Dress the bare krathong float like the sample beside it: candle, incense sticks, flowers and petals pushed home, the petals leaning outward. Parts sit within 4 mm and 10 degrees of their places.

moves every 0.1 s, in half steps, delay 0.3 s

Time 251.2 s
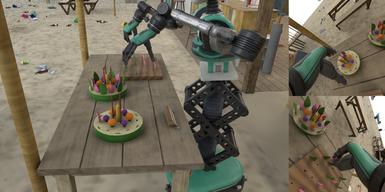C527 R477600633509595530405518473002t515538624i524554626m506555625r490541560l479540554e545579688 L493583496500600500599500517096t515512623i521394624m504394625r487393622l472396602e586557454

B500525525
B500533533
R500498492 B500540541
Rt500505499m500497499r499501499l500501499 B499546547
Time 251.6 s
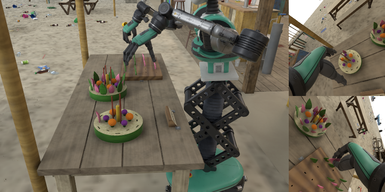C527 R476600628508595529406517470002t515538624i524554626m506555625r490541560l479540554e542579683 L494583492500600499598500519096t515512623i521394624m504394625r487393622l472396602e588557451

B499551552
B498555555
B498557558
B498558559
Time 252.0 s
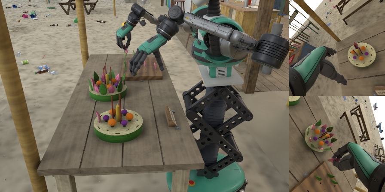C527 R468600597505595530410518459002t515537624i524554626m506555625r490541559l479540554e528579660 L502583463500600500595500531096t515512623i521394624m504394625r487393622l472396602e600557434

B499557559
B498556557
B498553554
B499549550
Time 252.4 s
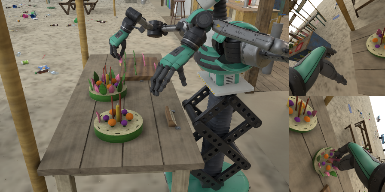C527 R464600551500595531419518445002t515537624i524554625m506555626r490542559l478541554e513579624 L521584425500600500589500546096t515512623i521394624m504394625r487393622l472396602e622557413

B500543544
B500536538
B499529530
B500521522
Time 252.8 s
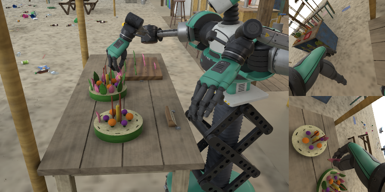C527 R468600507495595531429518432002t515537624i524554625m506555626r490542559l478541554e504579587 L544584392500600500580500560096t515512623i521394624m504394625r487393622l472396602e646557397

B500513513
hold
hold
hold
